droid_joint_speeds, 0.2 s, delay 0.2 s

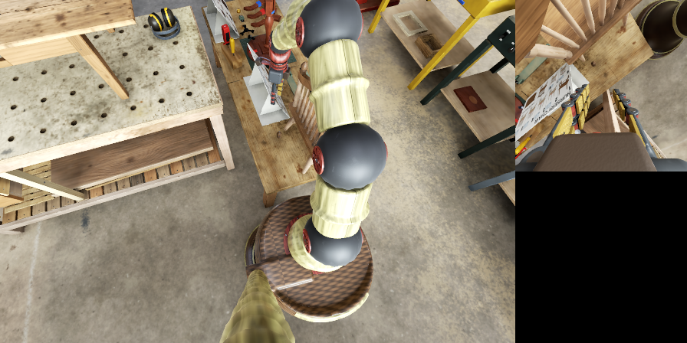R joints 5 32 30 74 0 44 117, 684 -57 411, -1 0 -100, -85 52 1, 50. Torso joints 330. Base. Camera 35 178 1236, 35 -8 -93, -23 -97 0

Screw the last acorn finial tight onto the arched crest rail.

[-0.01, 0.32, 0.09, -0.15, -0.05, -0.25, -0.69, 0.62, 0.000, 0.000, 0.000, 0.00]
